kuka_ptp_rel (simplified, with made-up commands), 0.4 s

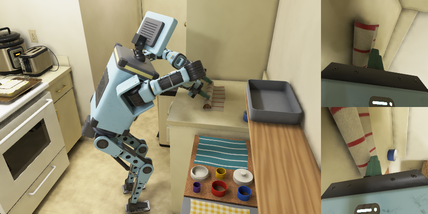R joints 146 15 -122 121 -125 95 44, 538 -128 64, 76 -38 -53, 48 -23 85, 0. L joints 121 39 -97 108 37 -47 -23, 643 83 64, 76 -38 -53, 48 -23 85, 0. Torso joints 359. Base. Camera -69 -1516 867, 18 85 -50, 97 -22 -4

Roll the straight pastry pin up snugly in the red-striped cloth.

R: PTP_REL {A1 -1.19, A2 1.48, A3 -3.18, A4 -4.29, A5 -3.32, A6 -4.74, A7 -2.56}
R: GRIP(0.2)
L: PTP_REL {A1 -1.41, A2 -4.71, A3 -0.49, A4 -8.27, A5 0.30, A6 3.46, A7 -1.59}
L: GRIP(0.2)
